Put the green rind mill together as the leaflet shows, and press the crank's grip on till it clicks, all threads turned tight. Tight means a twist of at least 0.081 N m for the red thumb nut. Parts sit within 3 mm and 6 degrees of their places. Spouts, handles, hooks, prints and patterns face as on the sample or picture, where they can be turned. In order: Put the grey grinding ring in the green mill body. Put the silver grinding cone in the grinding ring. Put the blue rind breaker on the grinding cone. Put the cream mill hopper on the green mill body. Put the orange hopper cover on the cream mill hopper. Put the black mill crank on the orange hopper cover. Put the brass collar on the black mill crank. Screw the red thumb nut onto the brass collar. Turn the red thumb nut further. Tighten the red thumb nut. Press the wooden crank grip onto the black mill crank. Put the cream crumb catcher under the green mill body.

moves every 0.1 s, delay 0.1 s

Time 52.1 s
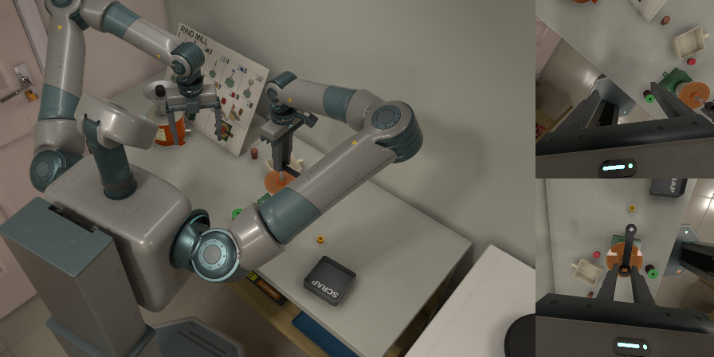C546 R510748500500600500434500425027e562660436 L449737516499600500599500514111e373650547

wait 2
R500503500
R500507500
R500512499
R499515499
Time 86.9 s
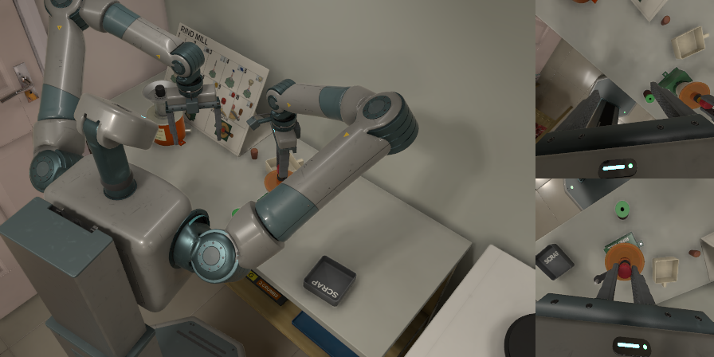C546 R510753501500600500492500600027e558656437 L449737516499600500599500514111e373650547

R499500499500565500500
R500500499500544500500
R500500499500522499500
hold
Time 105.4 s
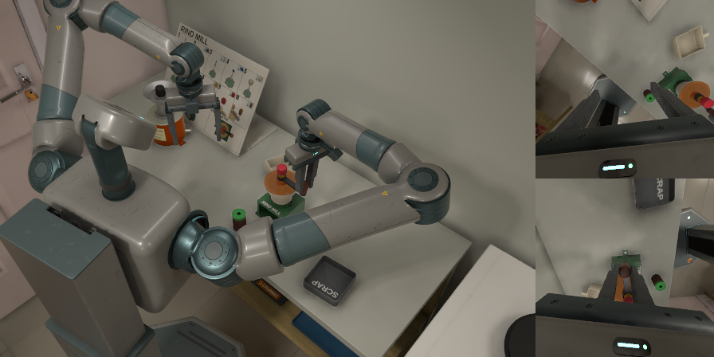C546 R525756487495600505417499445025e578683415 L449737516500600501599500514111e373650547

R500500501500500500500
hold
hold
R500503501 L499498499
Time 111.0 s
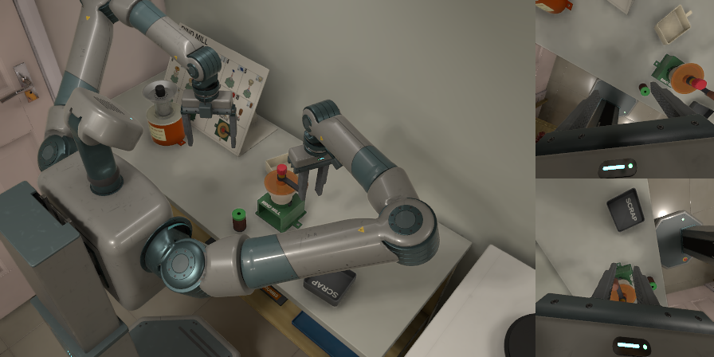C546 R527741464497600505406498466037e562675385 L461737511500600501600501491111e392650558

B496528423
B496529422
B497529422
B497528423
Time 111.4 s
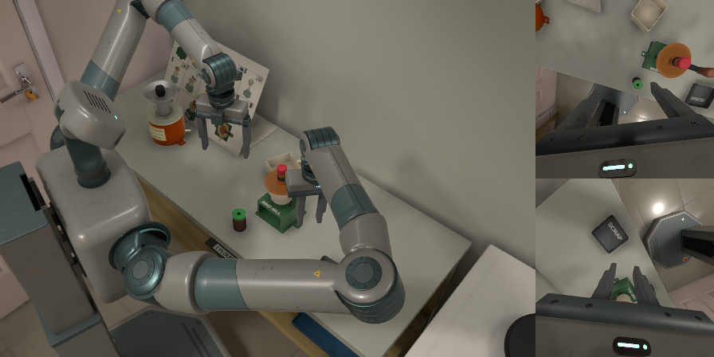C546 R524741439498600505400498492037e534675352 L472737502500600501594501465111e421650566

B496527426
B496525432
B497523439
B497520446
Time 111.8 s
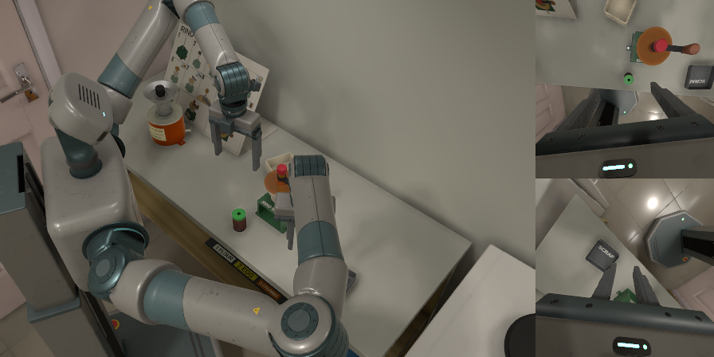C546 R518741423499600506401498511037e515675336 L479737494500600501585501448111e438650567

B497517454
B498513464
B499509475
R499499500 B499505487
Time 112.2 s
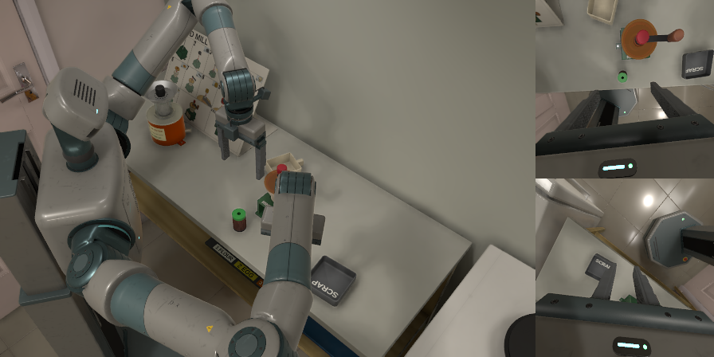C546 R512741412500600506403498523037e496675326 L483737488500600501578500438111e452650565

hold
hold
hold
hold
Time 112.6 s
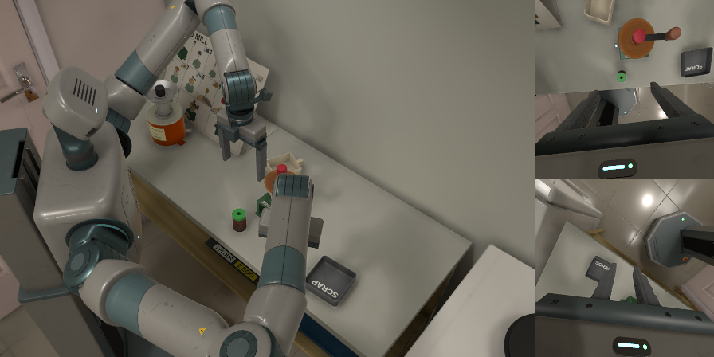C546 R512741411500600506403498525037e493675325 L483737487500600501577500436111e455650565

L504501509500492500460
L511504519500482499460
L520507532500469499460
L526510541500460498468e487506518
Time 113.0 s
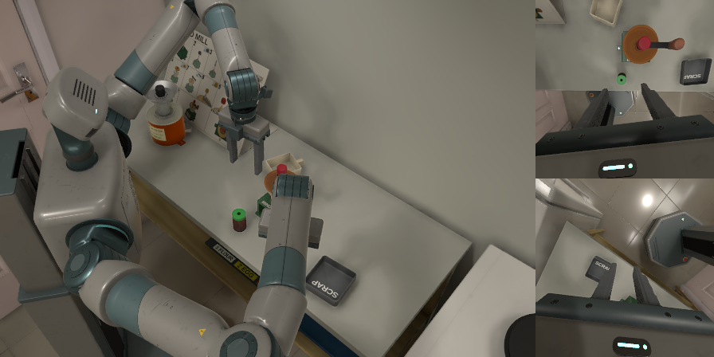C546 R512741411500600506403498525037e493675325 L486738491500600501585500447071e454651566

L530512547500454498500e486506518
L531514548500452498500e487506517
L531515549500452498500e490508515
L531516549500452498500e493509513
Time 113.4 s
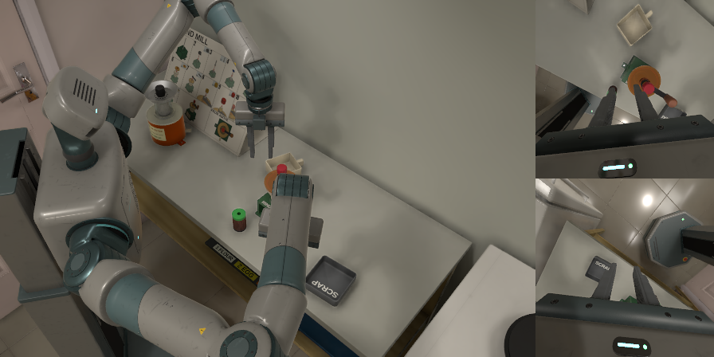C546 R512741411500600506403498525037e493675325 L497743507501600501600499501040e448653573

L531517548500451498500e497515514
L531519548500451497500e500523517
L530523546500451497500e503533520
L528527543500451497500e505533517
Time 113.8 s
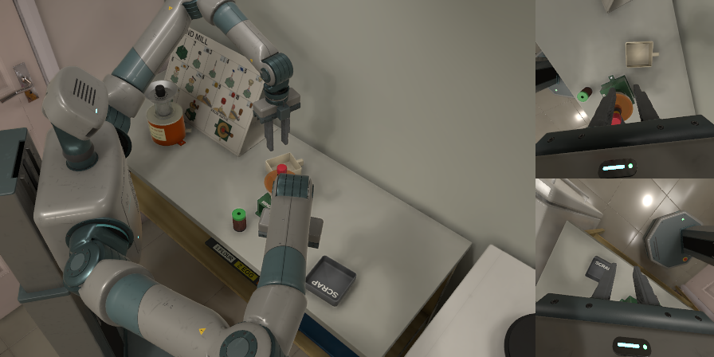C546 R512741411500600506403498525037e492675325 L510750527503600501576497564040e446661581

L525532539499451497500e507537516
L523537536499451497500e508534513
L521542532499451497500e510532509
L519546529499451497500e510534508
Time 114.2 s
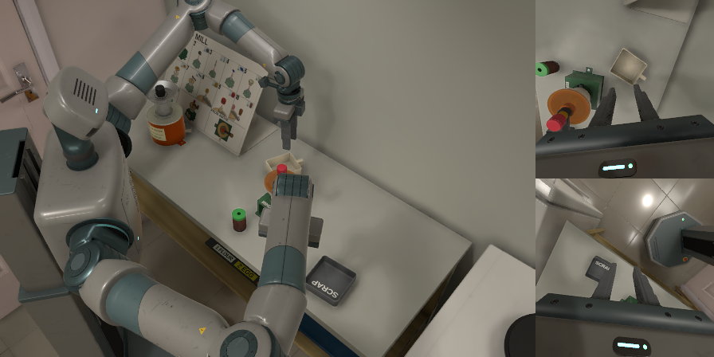C546 R512740412500600506403498525037e492675325 L518761539504600502532497595040e448670585

L517548527498452497500e510536507
L516546525498455497500
L513538521499463497500
L509527515499473498500e507520501
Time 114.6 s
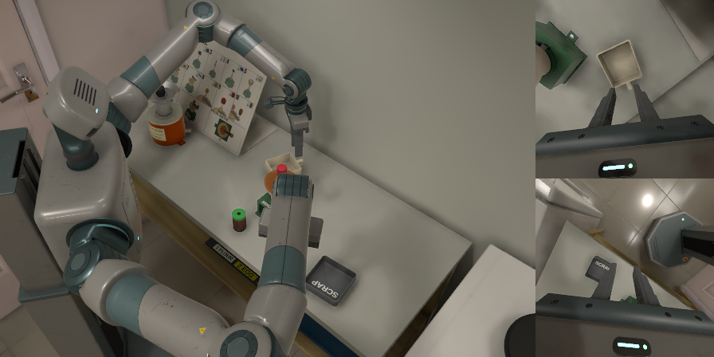C546 R512741412500600506403498525037e492675325 L524779548505600502475499597040e451682588

L505514507500484498500e505515501
L502506503500493499500e502508501
L500500500e503504499
Le502502499
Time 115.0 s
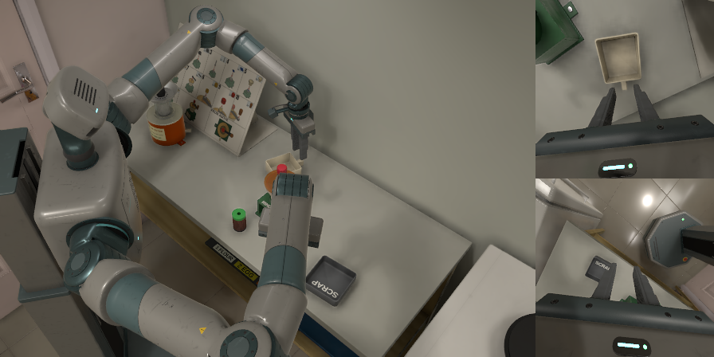C546 R512740412500600506403498525037e492675325 L526784551506600503457500590040e452687589

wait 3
L499499499
hold
hold
L501508499
L503517499
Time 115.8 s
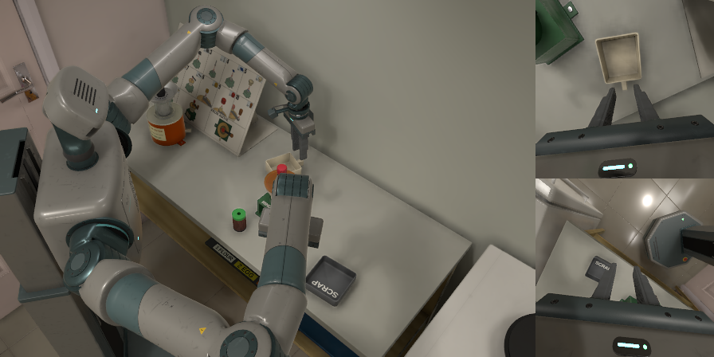C546 R511741412500600506403498525037e492675325 L527785551506600503457500590040e452688589

L503526500
L503529501
L501525501
L500517500
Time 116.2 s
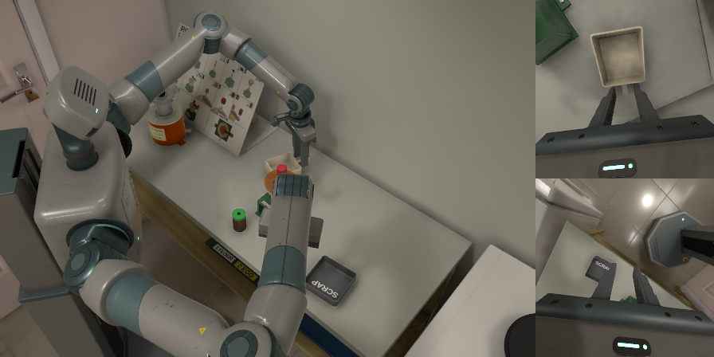C546 R512741412500600506403498525037e492675325 L528794551506600503457500590040e455692588

L500508500
L499503499500500499471
L499500500
hold
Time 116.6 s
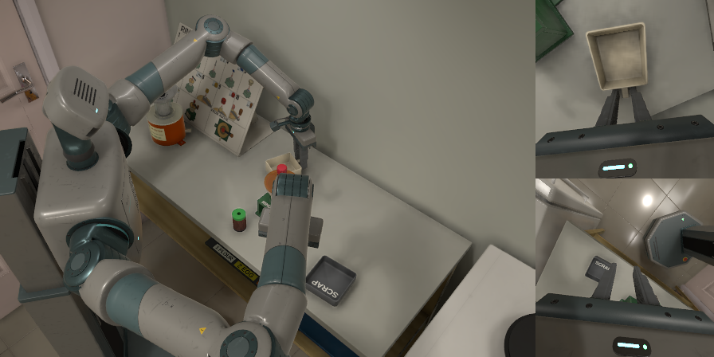C546 R511741412500600506403498525037e492675325 L528797551507600503457500590013e456695588

hold
L499499499500502500500
L501499496500508500497
L502499491500516500500
L503499487500522500500e509501493
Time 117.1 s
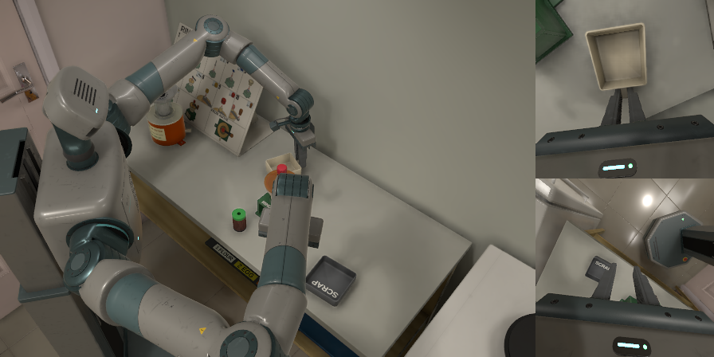C546 R512741412500600506403498525037e492675325 L528797551507600503462500593013e456695587

L503499485500525500500e508499493
L502499486500524500500e507500494
L501499487500521500500
L500499491500514500500
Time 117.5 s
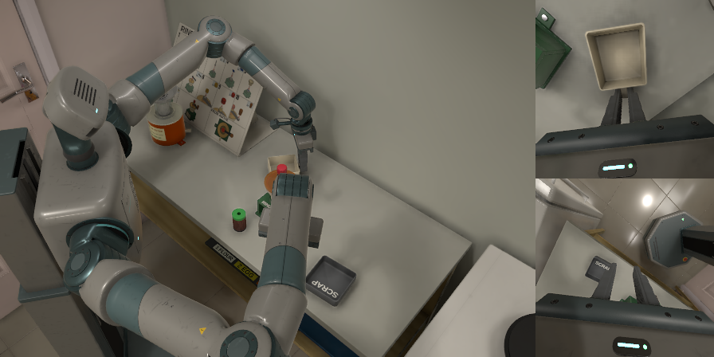C546 R512741412500600506403498525037e492675325 L530797546507600501487500599013e458694586

L499499496500507500512
L499499499
hold
hold
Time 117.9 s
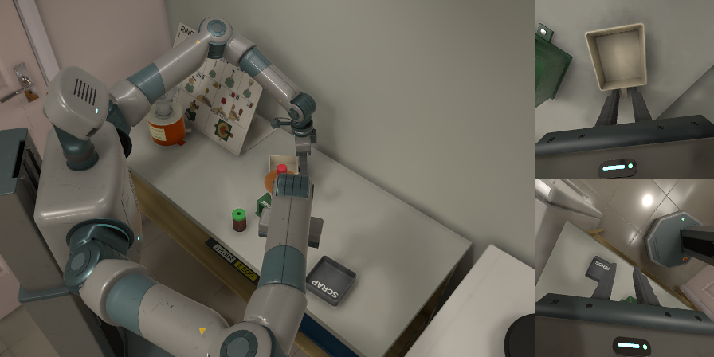C546 R512741412500600506403498525037e492675325 L530797544507600500500500600025e458695585

L499499500500499501500
L498499500500499506500
L497500500500500513500
L497500500500500522500
L496500499500500527500
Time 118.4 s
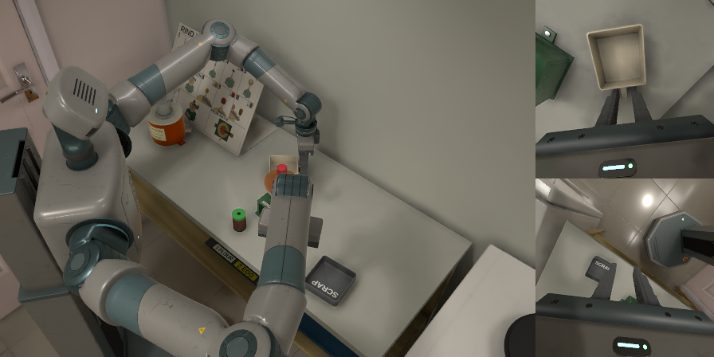C546 R511740412500600506403498525037e492675325 L529797545493600500499500600025e464696581

L496499499500500526500
L496498498500500520500
L497497499500500511500
L497498500500500505475
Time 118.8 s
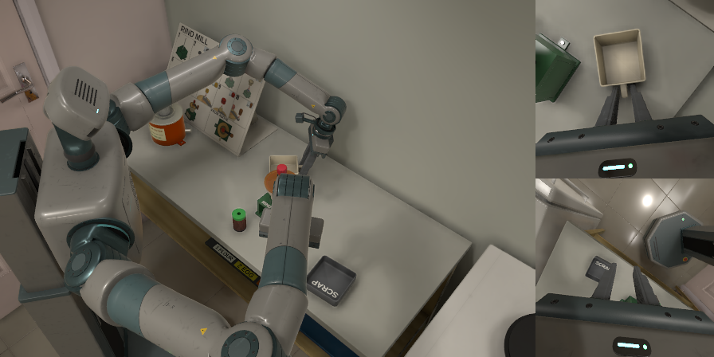C546 R512741411500600506403498525037e492675325 L528797544467594500499500600025e475702569

L498498501
hold
hold
hold
hold
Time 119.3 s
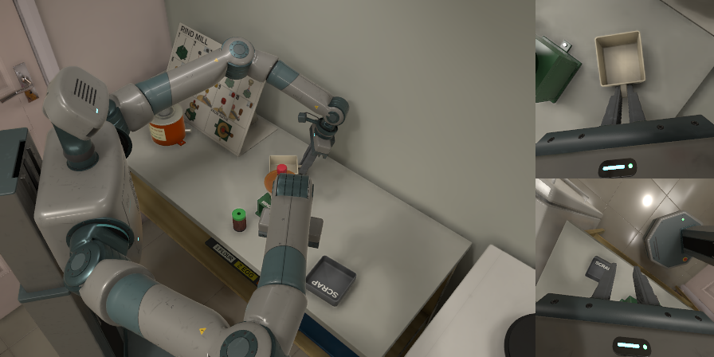C546 R512741411500600506403498525037e492675325 L528797544466594500499500600012e475702569

L496488498500503500500
L491477496500507500500
L478468490500514499500
L463467484500521499500
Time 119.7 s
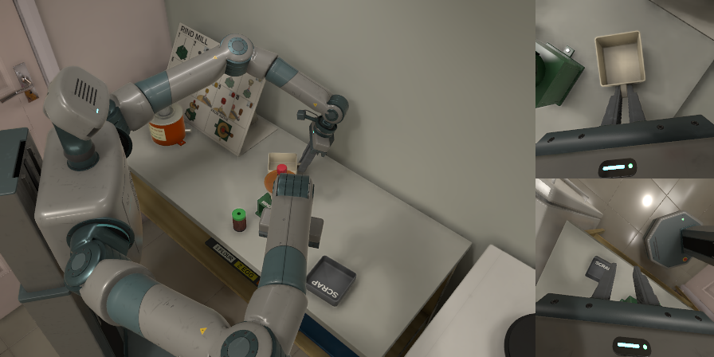C546 R512741412500600506403498525037e492675325 L525791543467594503507500600012e473697571

L448469478500528499500e480469516
L439472473500531501500e481468512
L436475468500533502500
L437477463500533502500
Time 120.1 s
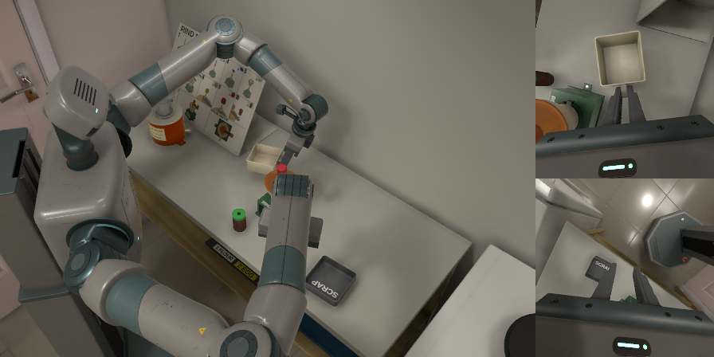C546 R511741412500600506403498525037e492675325 L509782535471595513538499592012e467688575

L442481456500534501500
L447484449499535501500
L451488443499535501500e520484470
L455490440499534501500e527484458
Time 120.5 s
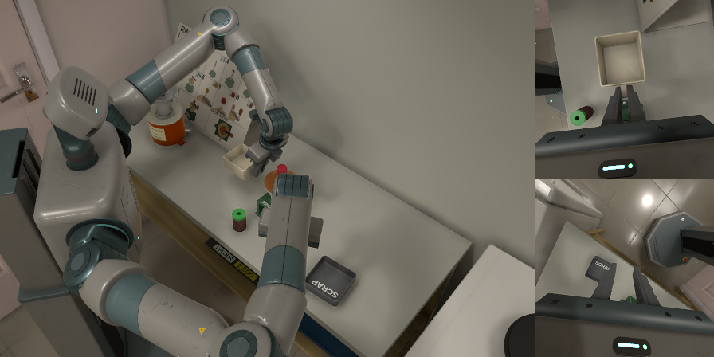C546 R511741412500600506403498525037e492675325 L487775517480595525577499564012e468678571

L458492437500534501500e533485446
L462492434501535501500e537488434
L471494430501538501500e538491423
L482495427500540502500e534494416
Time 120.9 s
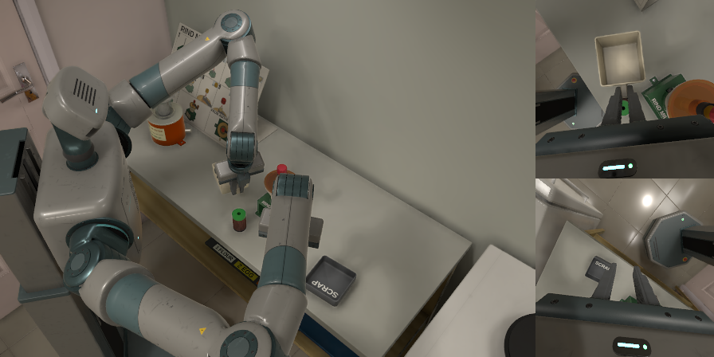C546 R512741411500600506403498525037e493675325 L475773497491594532595498531012e476674556

L495498424499543502500
L506501424499545501500
L515508430500545500500
L518516440501542499500e514516439
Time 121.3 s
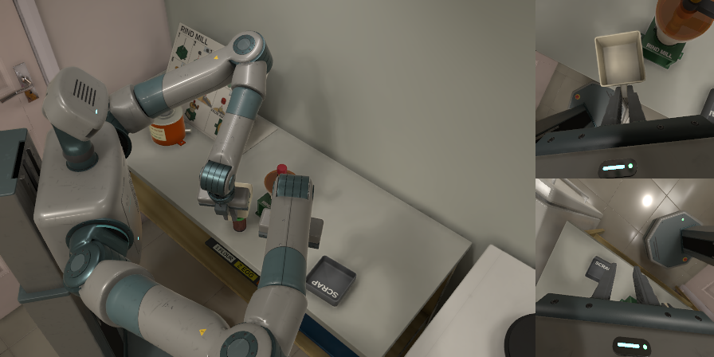C546 R512741411500600506403498525037e493675325 L474772470507594533598500478012e487672526

L518532459501531499500e513526457
L515545479500519499500e512533475
L512548499500510500500
L509541512499505500500
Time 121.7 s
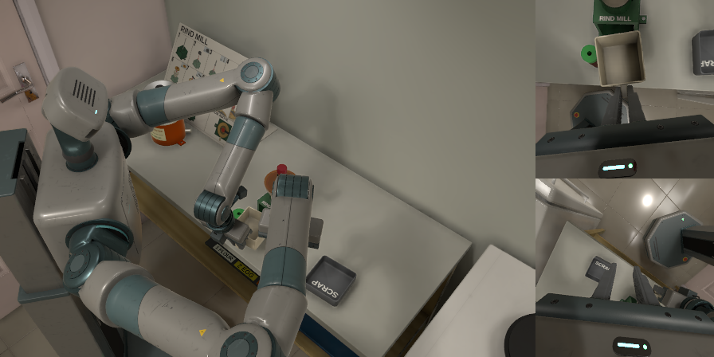C546 R512741411500600506403498525037e493675325 L481786457519594529583501444012e493684508

L507528519
L505517521
L503508515
hold
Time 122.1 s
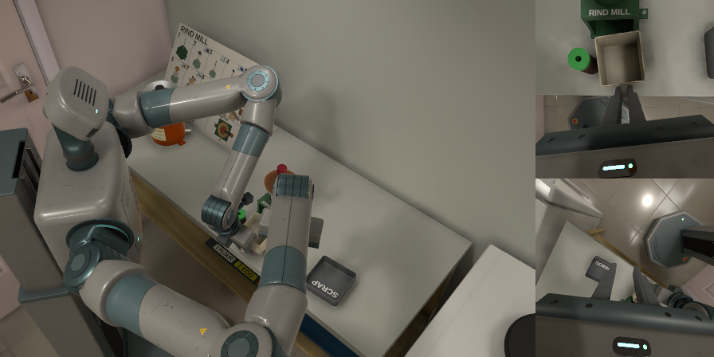C546 R512741411500600506403498525037e493675325 L483794463520594528582500443012e494689512

hold
L500499501
hold
hold
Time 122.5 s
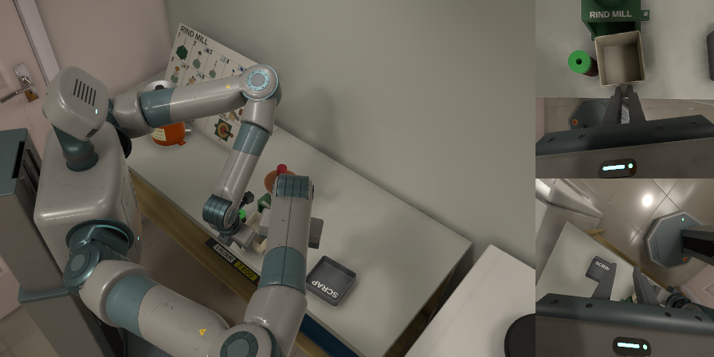C546 R512741411500600506403498525037e493675325 L483795464520594528582500443012e494689514

hold
L499499501
L499499502501501499500
hold
hold
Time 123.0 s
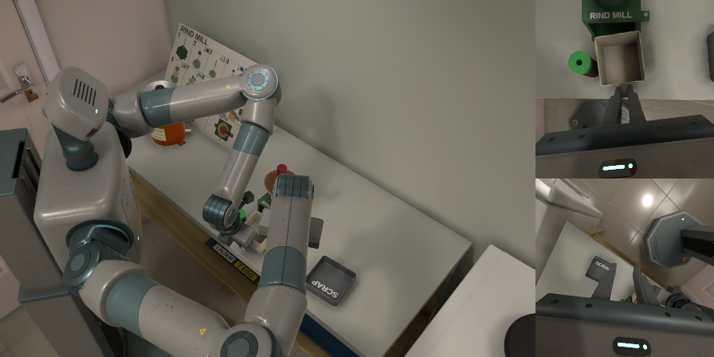C546 R512741411500600506403498525037e493675325 L483795464520594528582500442012e494689514

hold
L500498505500499500500
L501498509
L503498513499499500500
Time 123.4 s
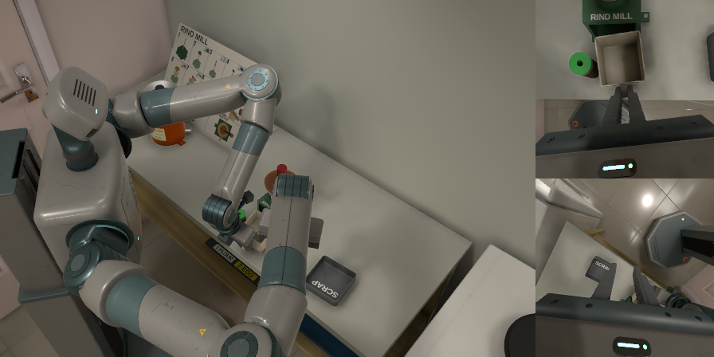C546 R512741411500600506403498525037e493675325 L484795465520594529582500442012e494689514

L505498515
L506498516500500500500
L509499519501500500500
L513500522502500499500
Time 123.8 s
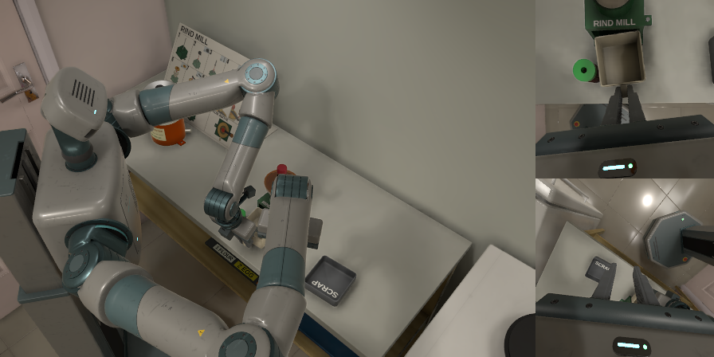C546 R511740411500600506403498525037e492675325 L484794468520594526580500440012e493688520

L516501525502500499500
L519501529502501498500
L523501532502501498500
L528502535502501497500e493494527
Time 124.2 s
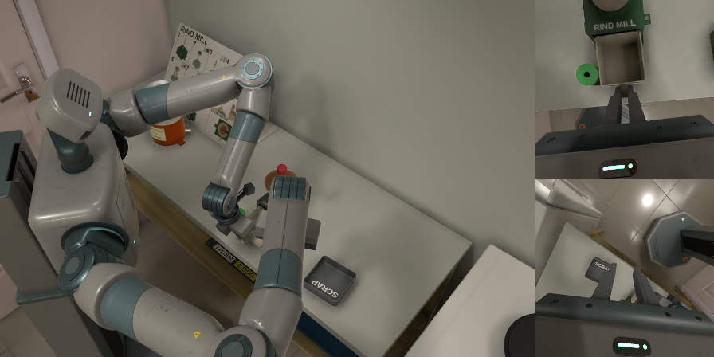C546 R510740410500600506403499525037e493675326 L482794470520595524575501434013e492688524

L503501501500499500500e501500494 B500500500
hold
hold
L503500500
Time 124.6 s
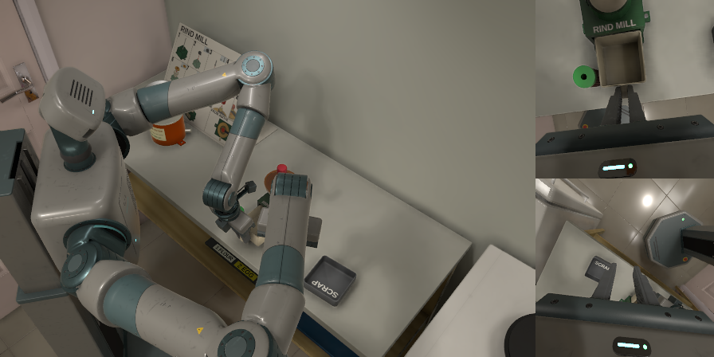C546 R512741412500600505403498524037e493675326 L482794471519596522573501432013e491688527

hold
L502499503
L501499502
L500500501
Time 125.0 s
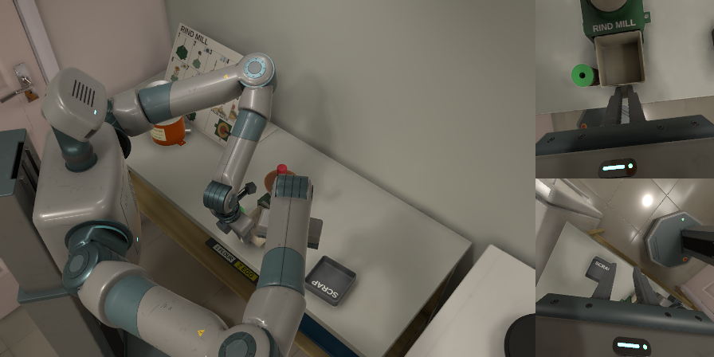C546 R511741411500600506403498525037e492675325 L482794471519595523574501433012e492688525

L499500501
L498500500
L497500500
L495500501
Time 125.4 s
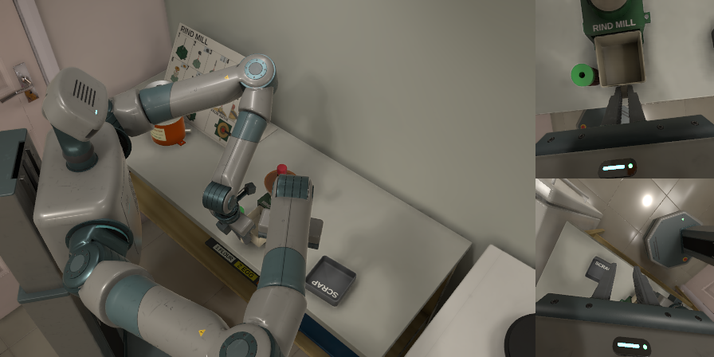C546 R511741411500600506403498525037e492675325 L482794470520595523574501433012e492688524

L495499501
hold
hold
hold
L501499502
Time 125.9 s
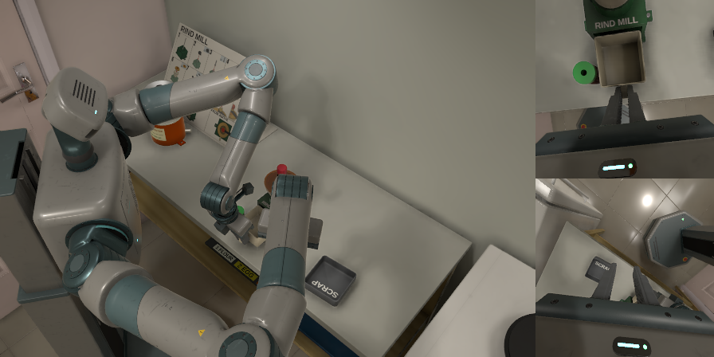C546 R511741411500600506403498525037e492675325 L481794471520595524574501433012e492688524

L502499504499500499500
L504499506
L504499506
L504499506
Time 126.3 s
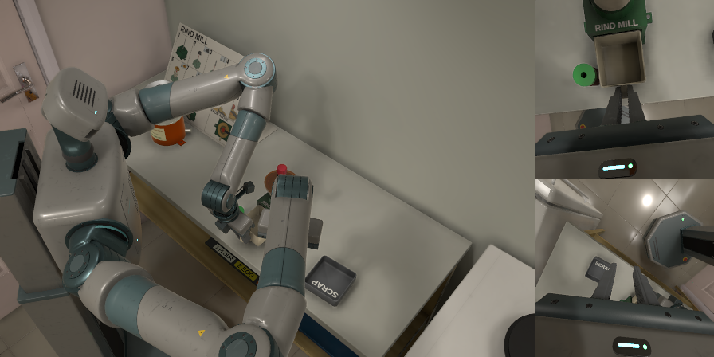C546 R511741411500600506403498525037e492675325 L482794471520595522575500433012e492688525

hold
hold
hold
L501500504
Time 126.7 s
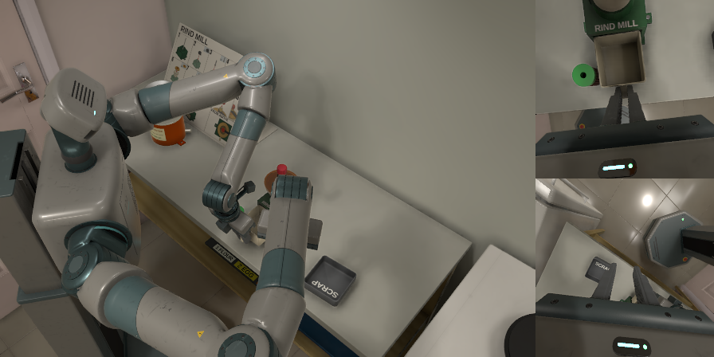C546 R511741411500600506403498525037e492675325 L482794471520595522575500434012e492688527

L500501502501502499500
hold
hold
hold
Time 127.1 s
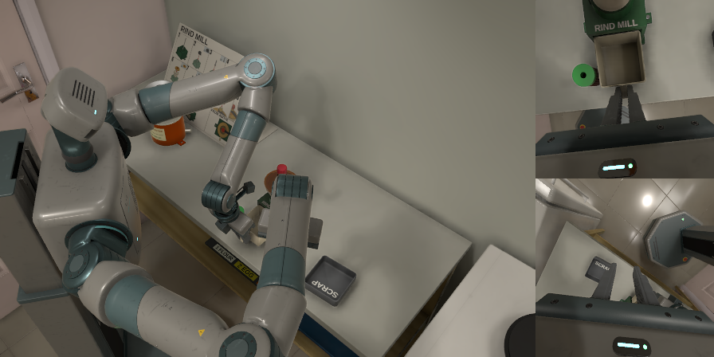C546 R511741411500600506403498525037e492675325 L482794471520595523574500433012e492688526

L500500501
L498500500
L498500499
hold
hold
